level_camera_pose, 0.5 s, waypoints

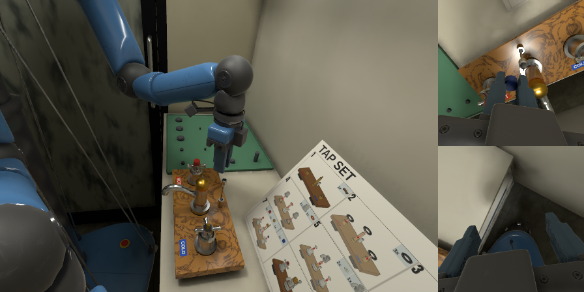R -91 379 42, 19 97 -16, -66 0 -75, 94. L 46 341 428, 1 100 0, -48 1 -88, 18. Base. Camera 511, 6 56 83, 99 -11 0
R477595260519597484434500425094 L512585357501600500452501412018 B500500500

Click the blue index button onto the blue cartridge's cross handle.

L507585329500600500440500420007
